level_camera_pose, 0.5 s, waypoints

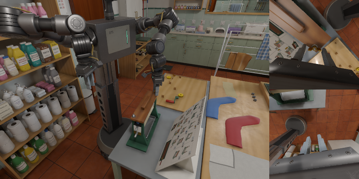R -237 384 629, 0 100 0, -27 0 -96, 24. L 125 530 778, 0 100 0, -6 0 100, 54. Base. Camera 1614, -1 55 83, 100 3 0
R441596407500600500473500404024 L531632444500600500494500600054 B500500500

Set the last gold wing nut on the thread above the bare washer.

L531624445500600500493500600057
